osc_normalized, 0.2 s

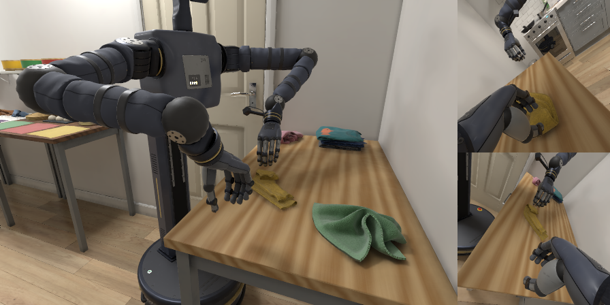R 506 -298 898, -1 0 -100, -8 100 0, 34, tips 15 22 124, 21 71 125, 4 72 125, -13 72 122, -28 74 109. L 387 35 862, 8 -17 -98, -41 89 -19, 30, tips 15 -24 124, 21 -69 125, 4 -70 125, -13 -71 122, -28 -73 109. Base. Camera 839 -647 1172, -63 71 -32, 75 66 -2

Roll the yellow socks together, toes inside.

[0.000, 0.000, 0.000, 0.000, 0.000, 0.000, 0.28, 0.000, 0.000, 0.000, 0.000, 0.000, 0.000, 0.000, 0.000, 0.000, 0.000, 0.000, 0.000, 0.000, 0.000, 0.000, 0.005, 0.014, -0.048, -0.037, -0.013, -0.014, 0.39, 0.002, -0.007, -0.004, 0.000, 0.007, -0.001, 0.000, 0.006, 0.001, 0.000, 0.007, 0.000, -0.001, 0.008, 0.000, 0.000, 0.000, 0.000]
